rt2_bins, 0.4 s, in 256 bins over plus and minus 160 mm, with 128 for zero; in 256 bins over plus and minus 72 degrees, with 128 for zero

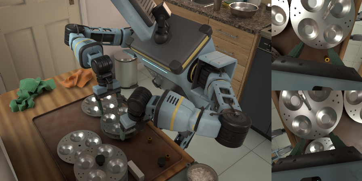R 434 -4 55, 2 25 -97, 99 -11 -1, 82. L 454 172 53, -4 -25 -97, -99 11 1, 82. Base. Camera 911 746 796, -52 -62 -59, -77 64 0

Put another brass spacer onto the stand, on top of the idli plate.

0 127 97 140 128 128 129 39 123 143 141 127 128 139 107 128 128 128
